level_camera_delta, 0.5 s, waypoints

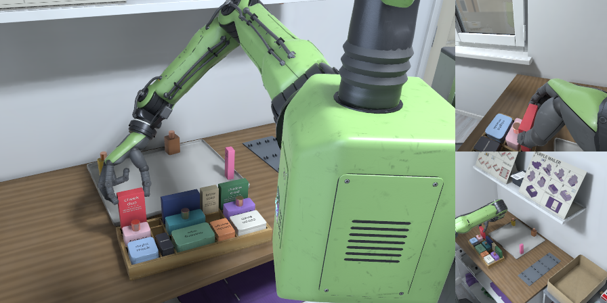R -205 531 764, 23 85 -47, -90 0 -44, 53, tips 17 12 125, 21 81 126, 4 80 125, -10 40 66. Base. Camera 662, 1 48 88, 100 -2 0

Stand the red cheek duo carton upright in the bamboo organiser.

R501513500500500500485t500510500i500496500m500494499r500500500 B500500500
